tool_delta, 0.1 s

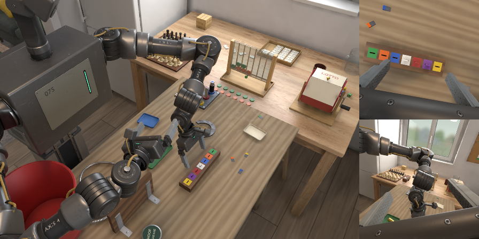R -68 637 596, 33 7 94, 88 -40 -28, 110. L 63 983 745, 26 95 -19, -59 0 -80, 110. Base. Camera 1119, 0 72 70, 100 0 0

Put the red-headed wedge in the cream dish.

R500500500 L499500503 B500500500
